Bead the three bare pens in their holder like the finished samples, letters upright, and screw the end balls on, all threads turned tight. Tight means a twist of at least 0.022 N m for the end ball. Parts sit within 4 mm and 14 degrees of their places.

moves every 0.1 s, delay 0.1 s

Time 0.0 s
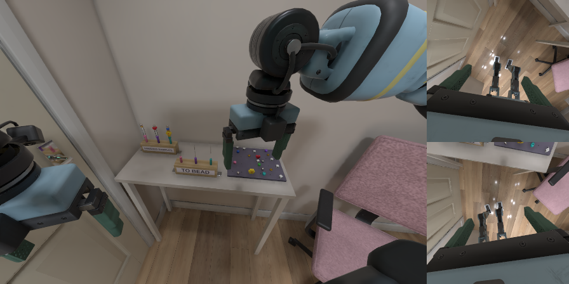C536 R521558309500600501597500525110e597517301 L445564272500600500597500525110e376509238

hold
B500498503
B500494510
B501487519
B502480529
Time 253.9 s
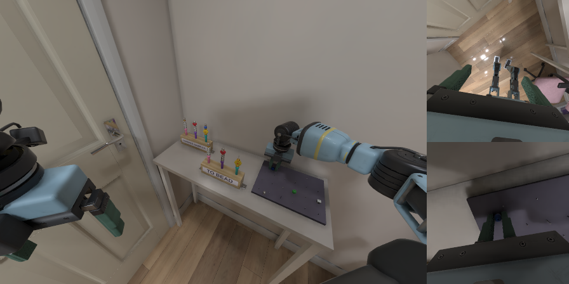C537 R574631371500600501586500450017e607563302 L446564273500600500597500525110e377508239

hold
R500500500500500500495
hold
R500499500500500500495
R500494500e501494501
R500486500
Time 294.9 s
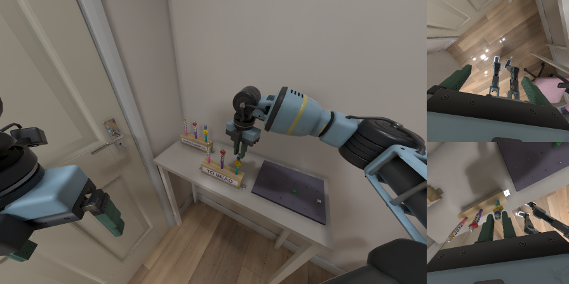C537 R525593355500600501584500445018e589549312 L446564273500600500597500525110e377508239

R500500500500444500500
R500500500500444500500
R500500500500444500500e500496500
R500500500500445500500
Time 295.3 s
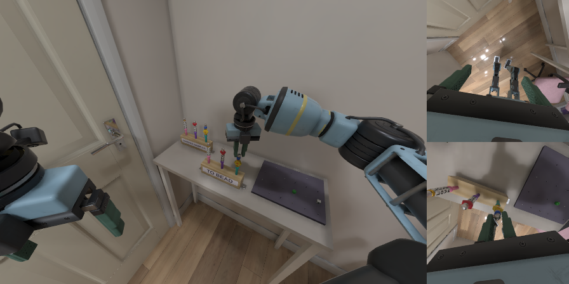C537 R525593355500600501597500525018e589548312 L446564273500600500597500525110e377508239

R500500500500448500500
R500501500500467499500
hold
hold
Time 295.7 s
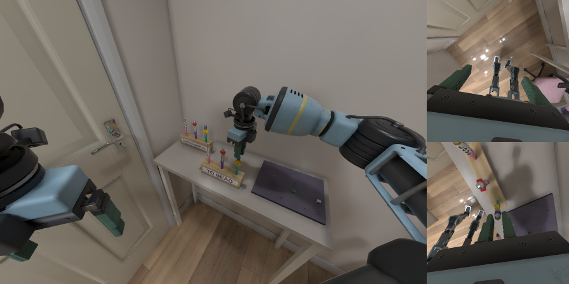C537 R525593355501600501565499576018e589548313 L446564273500600500597500525110e377508239

hold
R500500500500500500493
hold
hold
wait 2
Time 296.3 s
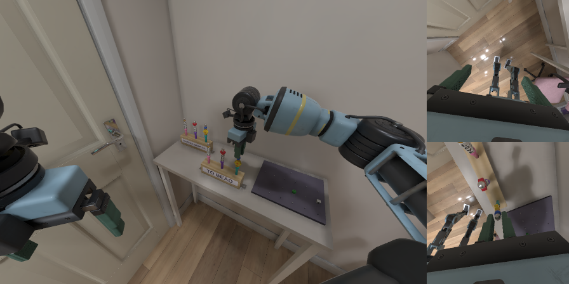C537 R525593355501600501565499576012e589548312 L446564273500600500597500525110e377508239

R500500500500500500496
hold
R500500500500500500496
R500500500500511501504
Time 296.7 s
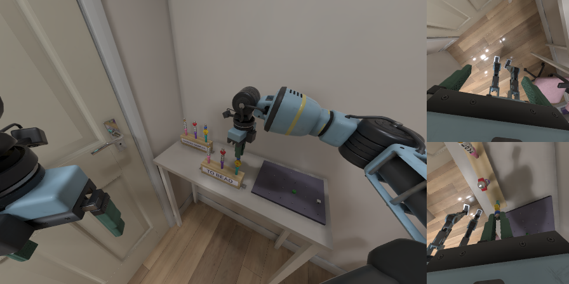C537 R525593355501600501565499576011e589548312 L446564273500600500597500525110e377508239

R500500500500531501500
R500500500500545500500
R500500500500549500500
R500500500500549500500
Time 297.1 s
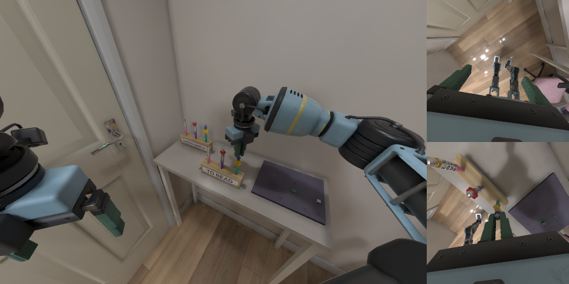C537 R525593355501600501596499528011e589549312 L446564273500600500597500525110e377508239

R500500500500550500500
R499500500500550500500e500498500
R500500500500549500500
R500500500500539501500
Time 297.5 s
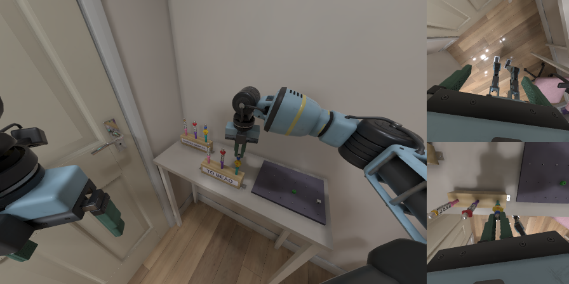C537 R525593355501600501590500456011e589548312 L446564273500600500597500525110e377508239

R500500500500519501500
R500500500500505500500
hold
hold
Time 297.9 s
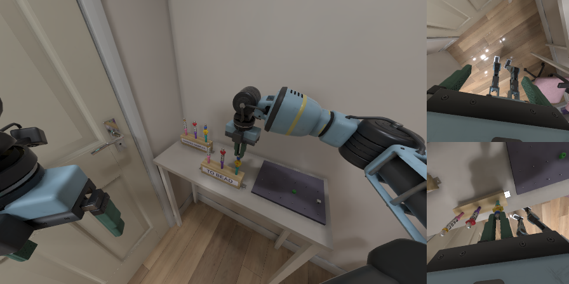C537 R525593355500600501581500442011e589548312 L446564273500600500597500525110e377508239

R500500500500512500500
R500500500500524500500
R500500500500528500500
R500500500500528500500
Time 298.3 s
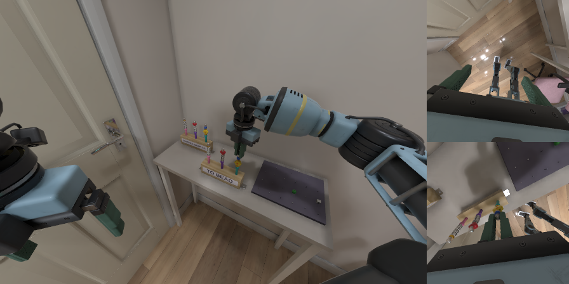C537 R525593355500600501562500421011e589549312 L446564273500600500597500525110e377508239

R500499500500527500500
R500499500500524500500
R500500500500520500500
R500500500500515500500
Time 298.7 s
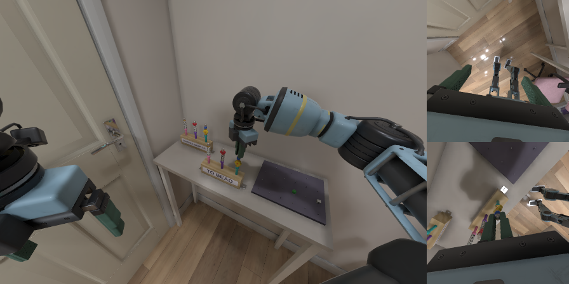C537 R525593355500600501530501405011e589549312 L446564273500600500597500525110e377508239

R500500500500508500500
R500500500500503500500
hold
hold
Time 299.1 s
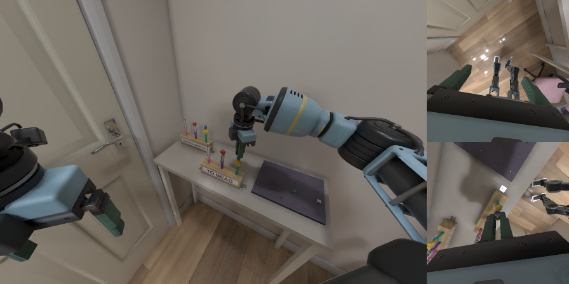C537 R525593355500600501523501403011e589549312 L446564273500600500597500525110e377508239

R500500500500500500519
hold
hold
hold
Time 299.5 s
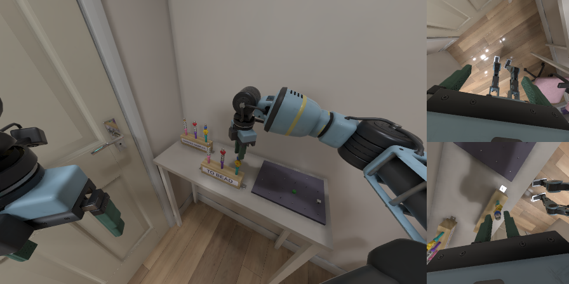C537 R525593355500600501523501403030e589549312 L446564273500600500597500525110e377508239

R500494500
R500483500
R498473499
R497469495
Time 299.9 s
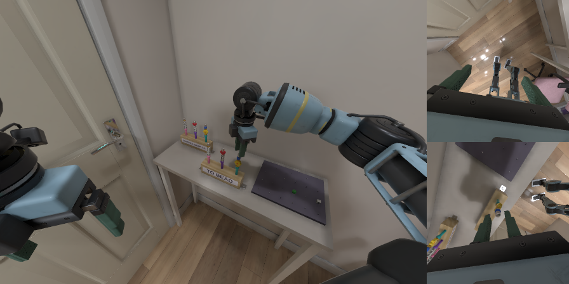C537 R525587355500600501523501403030e588546313 L446564273500600500597500525110e377508239

R492469485e498482500
R484474472e498476499
R481482466e497480499
R484488470
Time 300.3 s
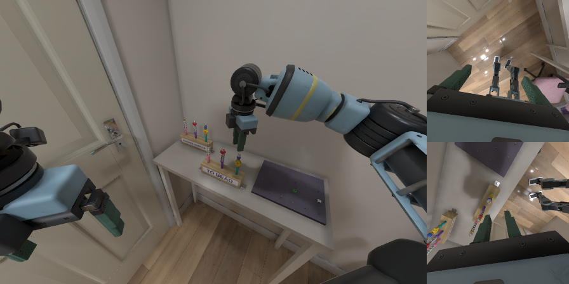C537 R518574343500600501523501403030e587537312 L446563273500600500597500525110e377508239

R490495481500500500500
hold
R499500499
hold
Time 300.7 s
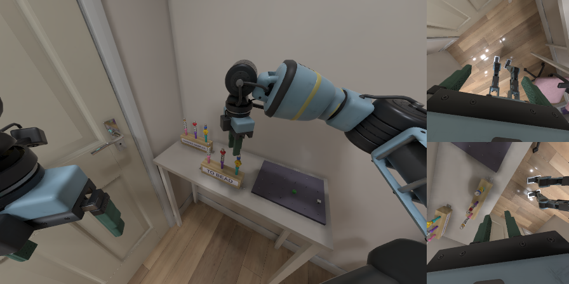C537 R517574340500600501523501403030e586537312 L446564273500600500597500525110e377508239

hold
hold
hold
hold
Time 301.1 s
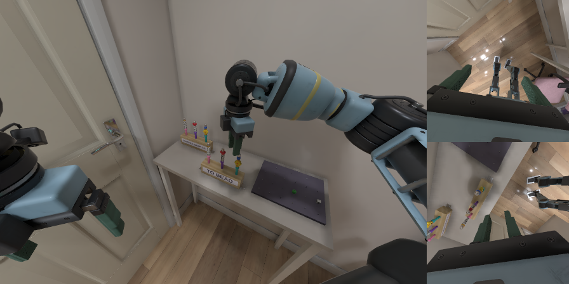C537 R517574340500600501523501403030e586537312 L446564273500600500597500525110e377508239

hold
hold
hold
hold
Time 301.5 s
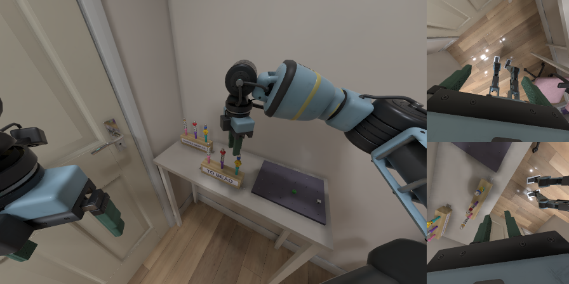C537 R517574340500600501523501403030e586537312 L446564273500600500597500525110e377508239

done
